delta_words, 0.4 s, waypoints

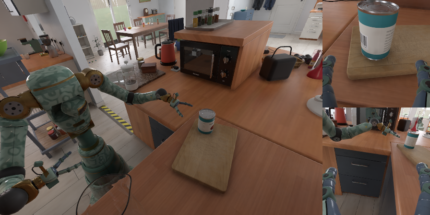R -351 428 301, 63 7 78, 77 -18 -61, 83, tips 0 -50 96, 0 49 97. L 87 497 607, 76 29 -59, -61 0 -79, 83, tips 0 50 96, 0 -49 97. Camera 600, -6 61 79, 100 10 0

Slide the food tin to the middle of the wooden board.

R right 0 tipaway 0 L right 34 down 45 near 26 tipnear 2
